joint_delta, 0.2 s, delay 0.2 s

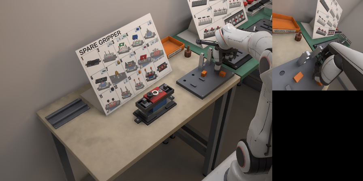R joints 35 -1 117 -37 37 33, 495 -342 23, 0 0 -100, 52 -85 0, 8, tips 24 44 154, 25 85 156, 9 61 92, -14 58 83, -30 58 75. Torso joints 345. Base. Camera -169 690 942, 58 -46 -67, -65 -76 -4

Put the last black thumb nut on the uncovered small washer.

R500481469517553448492t501505498i501495498m500502498r499502497l500501498 B500500500
